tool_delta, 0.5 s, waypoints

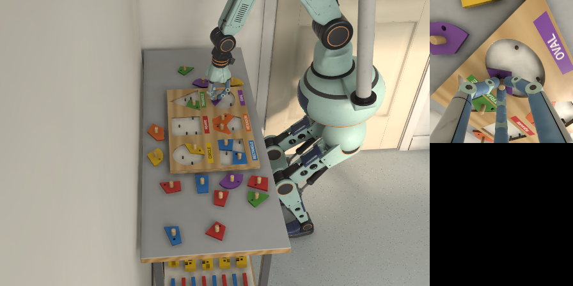R 14 1165 1556, -10 99 4, 43 8 -90, 10, tips 0 -13 147, 12 7 147, -11 6 147. Base. Camera 1952, 1 67 74, 100 -1 0

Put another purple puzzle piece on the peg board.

R500500501500500500510t500495500i504502500m495502500 B500500500
